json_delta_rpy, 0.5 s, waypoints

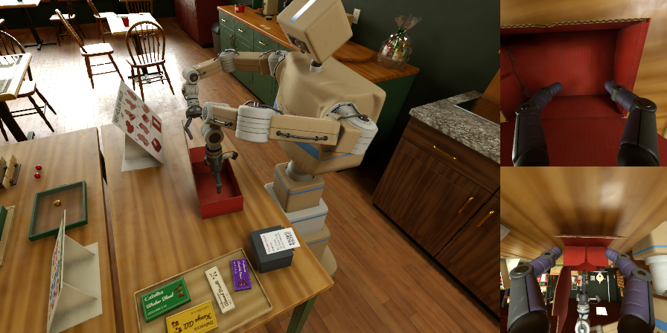R 410 -316 86, -1 72 -70, -100 0 1, 66, tips 0 -42 146, 0 41 147. L 398 47 100, -1 0 -100, 1 100 0, 66, tips 0 41 146, 0 -41 147. Base. Camera 502 773 825, -24 -71 -66, -96 30 2

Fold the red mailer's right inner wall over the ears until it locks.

{"right": {"position": {"x": -4.1, "y": 6.8, "z": -41.3}, "rotation": {"roll": 0.0, "pitch": -0.6, "yaw": 0.0}, "thumb": {"thumb_x": 0.0, "thumb_y": -0.3, "thumb_z": 0.0}, "index": {"index_x": 0.0, "index_y": -0.3, "index_z": 0.0}}, "left": {"position": {"x": -1.3, "y": 1.7, "z": -76.8}, "rotation": {"roll": -0.3, "pitch": -0.3, "yaw": 0.0}, "thumb": {"thumb_x": 0.0, "thumb_y": -0.7, "thumb_z": 0.0}, "index": {"index_x": 0.0, "index_y": -0.3, "index_z": 0.0}}, "base": {"forward": 0.0, "left": -0.3, "turn_left": 0.0}}
